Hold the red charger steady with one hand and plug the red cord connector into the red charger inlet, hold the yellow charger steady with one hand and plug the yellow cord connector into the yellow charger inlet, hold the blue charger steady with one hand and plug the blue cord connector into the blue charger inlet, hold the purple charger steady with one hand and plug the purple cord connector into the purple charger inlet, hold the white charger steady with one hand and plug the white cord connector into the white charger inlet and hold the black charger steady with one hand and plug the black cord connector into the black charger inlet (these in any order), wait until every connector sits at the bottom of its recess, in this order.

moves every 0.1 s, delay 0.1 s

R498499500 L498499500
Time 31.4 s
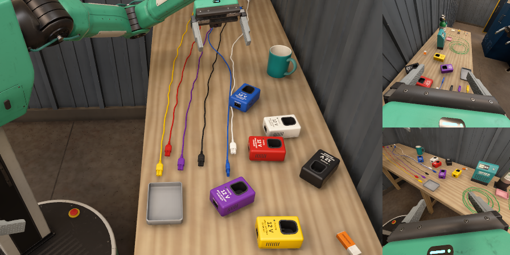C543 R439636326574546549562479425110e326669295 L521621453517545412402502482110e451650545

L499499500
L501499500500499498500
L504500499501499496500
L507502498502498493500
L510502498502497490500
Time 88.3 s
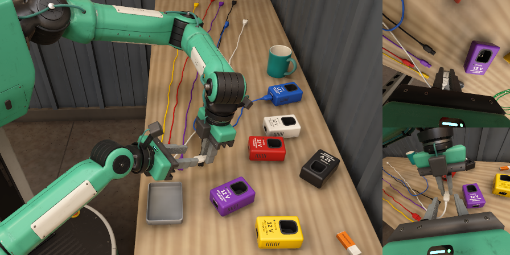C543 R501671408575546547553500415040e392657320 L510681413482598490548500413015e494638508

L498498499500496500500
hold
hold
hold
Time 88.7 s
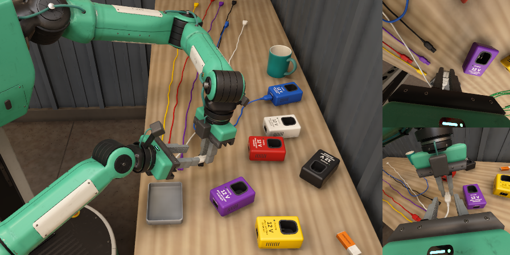C543 R502671408576546547553500415040e392657320 L510681413482598489553500415015e494638508

hold
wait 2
R500501501
R502504502
R505508504500501499500
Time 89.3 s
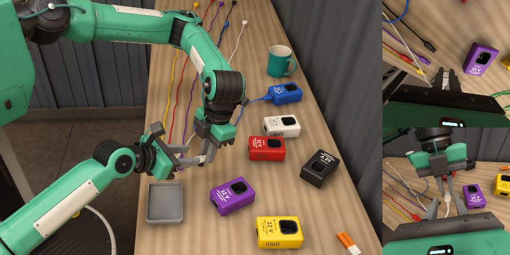C543 R502672409576546547553500415040e392658321 L510681413482598489553500415015e494638508

R507510504
R507510504
R506509503e504500506
R503506503501500499500e503500504 L498499500
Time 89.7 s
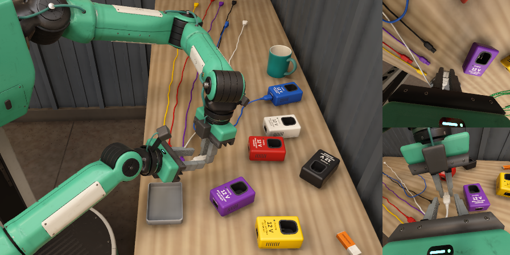C543 R506677410576545546552500415040e393660324 L510681413482598489553500415015e494638508

R501503502
R499501501
hold
R498499500500500500460
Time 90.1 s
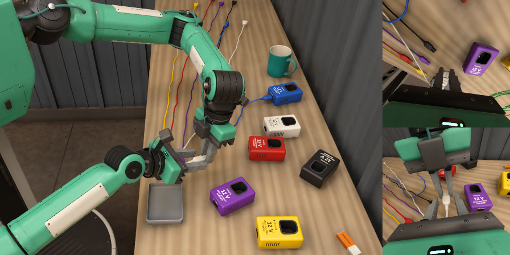C543 R507678411577544547552500415040e393660325 L510681413482598489553500415015e494638508

hold
R499499500
hold
hold
hold
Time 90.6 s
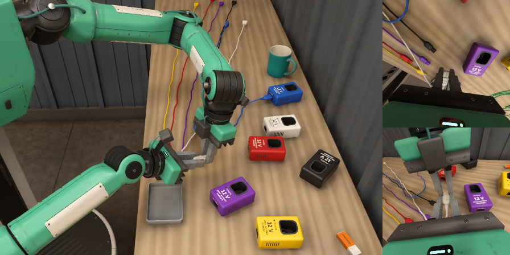C543 R507678411577544547552500415018e393660325 L510681413482598489553500415015e494638508

hold
hold
L499499500500500500525
hold
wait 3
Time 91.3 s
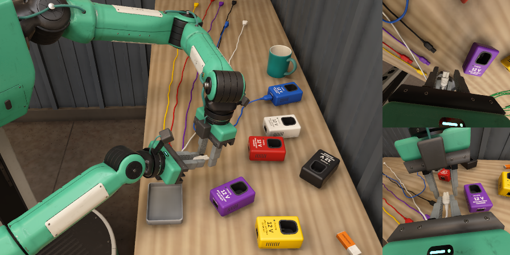C543 R507678411577544547552500415018e393660325 L510681413482598489553500415040e494638508

hold
L503495503
L509492507500500500540
L518491513501501498540
R498498501 L525491519503502496540
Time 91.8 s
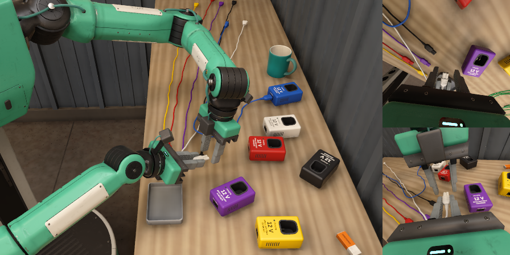C543 R507678411577544547552500415018e393660325 L515679416483598490552500415061e494636509

R495494506 L530494525505504492529
R492489514 L532499528506506489500
R488482524499500500500 L534502531507508487500
R485478529499499501500 L534504531507508485500
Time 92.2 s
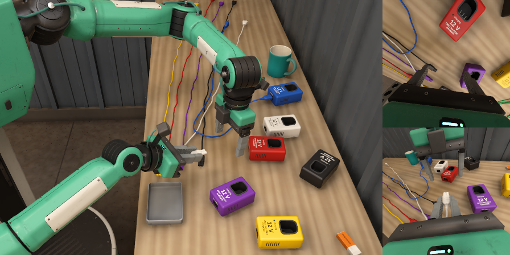C543 R504674417576545547552500415018e394661328 L529678428497600499544500410090e493631514

R487480526 L534504530506508485500
R490485518e507497508 L535504530506508485500
R494492509e504497503 L535504529506508484500
L534503529505509484500
